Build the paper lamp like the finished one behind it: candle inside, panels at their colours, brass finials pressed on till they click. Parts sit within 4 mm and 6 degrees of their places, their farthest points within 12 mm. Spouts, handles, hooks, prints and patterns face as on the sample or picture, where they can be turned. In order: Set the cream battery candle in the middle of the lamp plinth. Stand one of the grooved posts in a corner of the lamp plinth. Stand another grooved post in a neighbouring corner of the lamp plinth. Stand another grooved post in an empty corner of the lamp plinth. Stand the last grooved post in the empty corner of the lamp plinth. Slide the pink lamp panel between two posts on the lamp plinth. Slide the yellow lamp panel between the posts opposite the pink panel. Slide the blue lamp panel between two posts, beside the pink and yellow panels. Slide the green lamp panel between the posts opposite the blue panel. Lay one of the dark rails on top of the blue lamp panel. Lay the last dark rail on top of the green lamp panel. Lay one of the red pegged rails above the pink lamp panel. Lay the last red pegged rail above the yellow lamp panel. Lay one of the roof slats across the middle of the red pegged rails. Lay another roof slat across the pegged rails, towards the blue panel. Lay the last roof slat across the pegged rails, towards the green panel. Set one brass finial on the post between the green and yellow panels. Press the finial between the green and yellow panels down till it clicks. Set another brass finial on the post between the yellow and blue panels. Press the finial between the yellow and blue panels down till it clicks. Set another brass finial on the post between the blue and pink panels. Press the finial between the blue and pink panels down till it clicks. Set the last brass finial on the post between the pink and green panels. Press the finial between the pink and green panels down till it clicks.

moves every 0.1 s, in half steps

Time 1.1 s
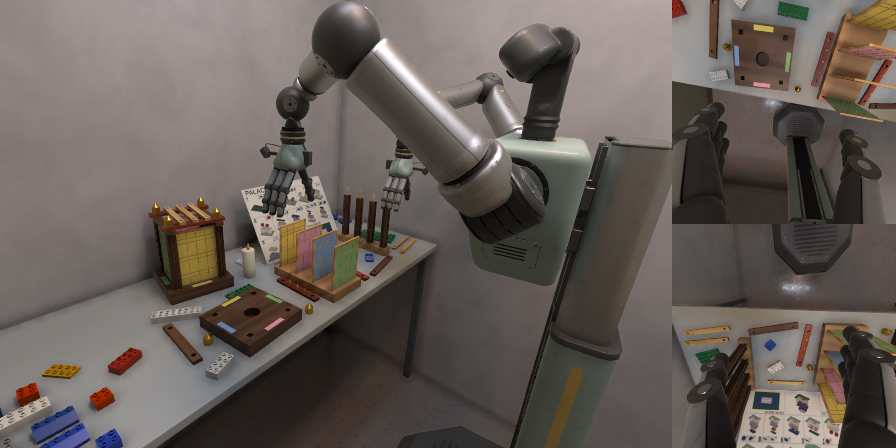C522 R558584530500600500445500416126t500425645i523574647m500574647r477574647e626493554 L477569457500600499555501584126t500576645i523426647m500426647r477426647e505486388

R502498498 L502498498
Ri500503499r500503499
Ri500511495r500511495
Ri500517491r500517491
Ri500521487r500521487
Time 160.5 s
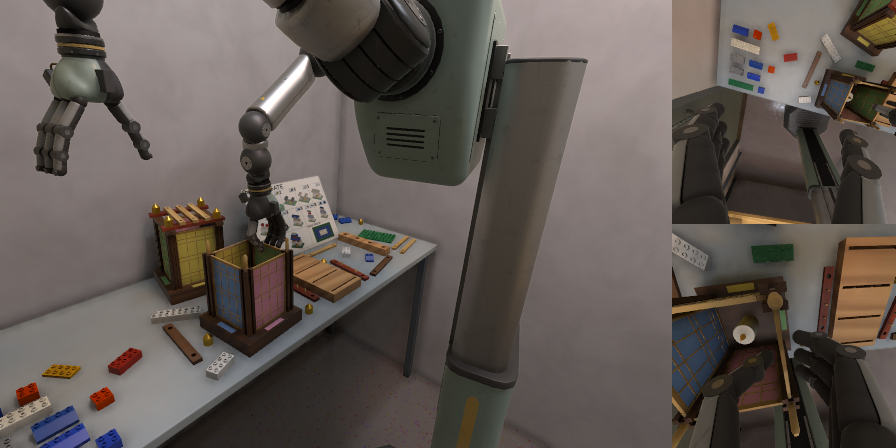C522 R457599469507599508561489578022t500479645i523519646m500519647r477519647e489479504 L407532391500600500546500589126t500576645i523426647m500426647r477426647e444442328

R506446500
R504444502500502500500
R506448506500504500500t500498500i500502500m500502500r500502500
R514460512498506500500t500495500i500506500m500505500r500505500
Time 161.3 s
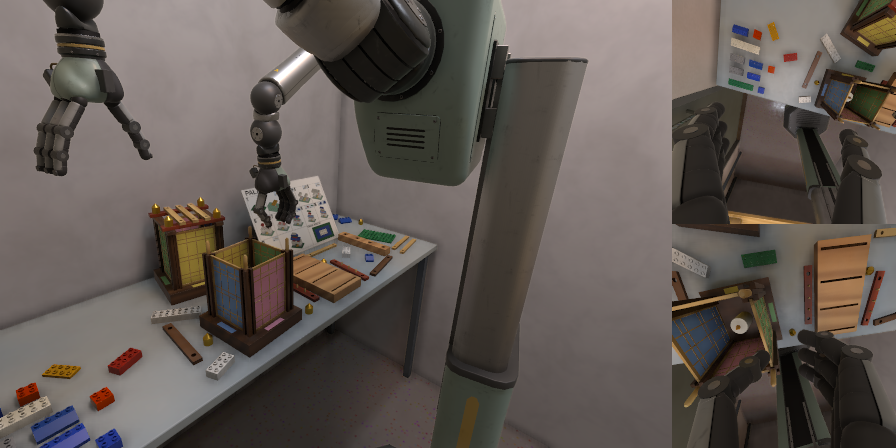C522 R464584474507600506568490573032t500474645i523524646m500524647r477524647e498468514 L407532391500600500546500589126t500576645i523426647m500426647r477426647e444442328

R570520558498524502500e548506560
R576530563498528502500e561530574
R578536565500530502500e577564587
R578540565500532502500e585574581
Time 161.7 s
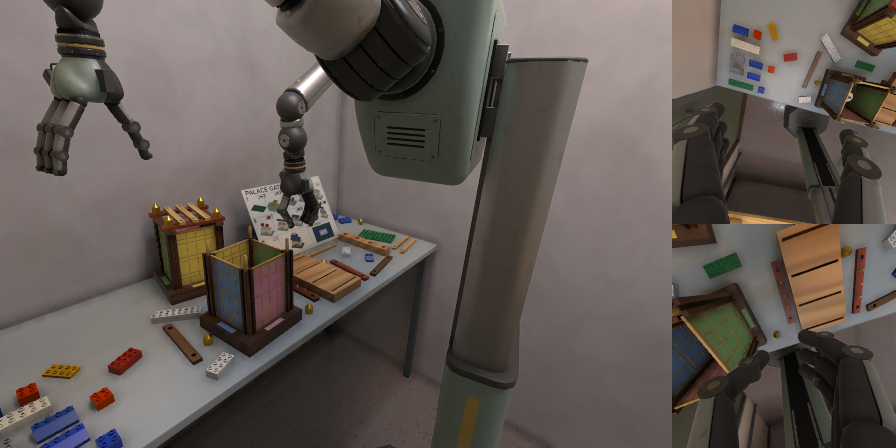C522 R479590487507600504581492558032t500474645i523525646m500524647r477524647e512475530 L407532391500600500546500589126t500576645i523426647m500426647r477426647e444442328

R578544565500532502500e595574573
R576546565500534502500e596560561
R574548563500534502500e604558553
R574548561500534502500e602552539
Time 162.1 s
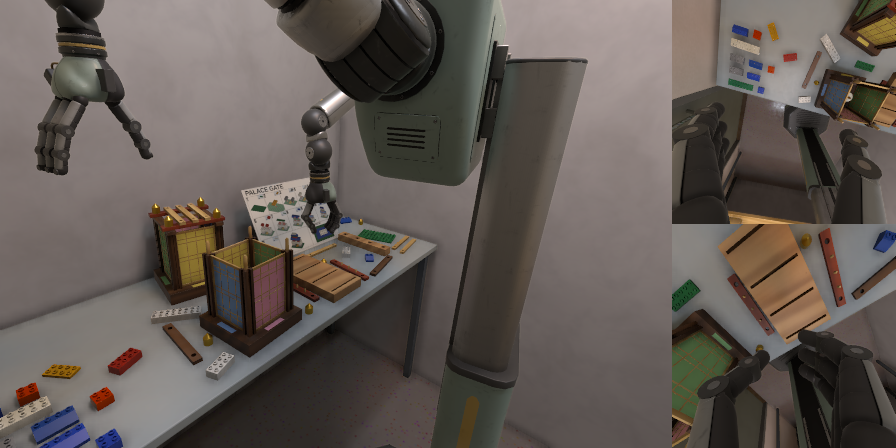C522 R495601501506600502593494536032t500474645i523525646m500524647r477525647e533489544 L407532391500600500546500589126t500576645i523426647m500426647r477426647e445443328

R574550559500536502500
R572550559500536502500e604538523
R574552559500536502500
R574552561500536504500
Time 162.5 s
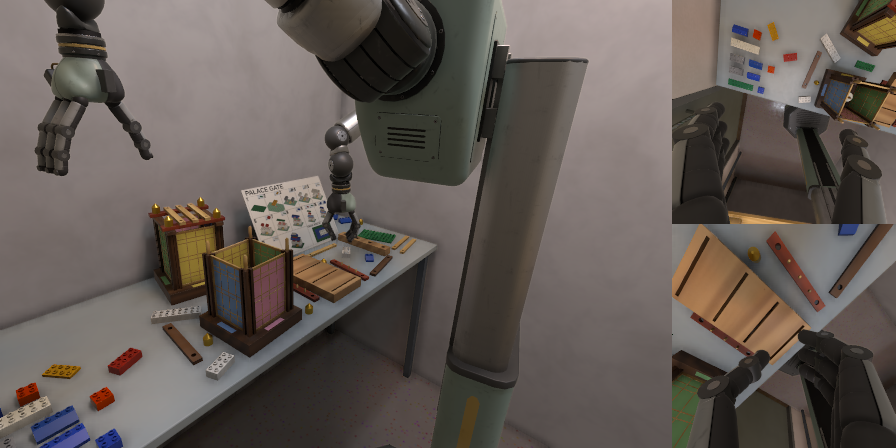C522 R511612514505600500599495510032t500474645i523525646m500524647r477525647e556497549 L407532391500600500546500589126t500576645i523426647m500426647r477426647e444443328

R572552561502536504500
R572552557502534502500e582522495
R572550557500532502500
R572550559500532502500
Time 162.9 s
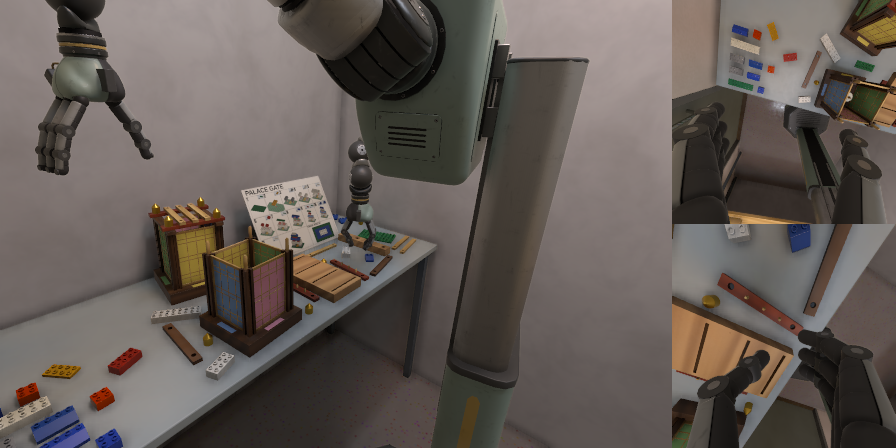C522 R527624527503600499599497484032t500474645i523525646m500524647r477525647e576501549 L407532391500600500546500589126t500576645i523426647m500426647r477426647e444442328

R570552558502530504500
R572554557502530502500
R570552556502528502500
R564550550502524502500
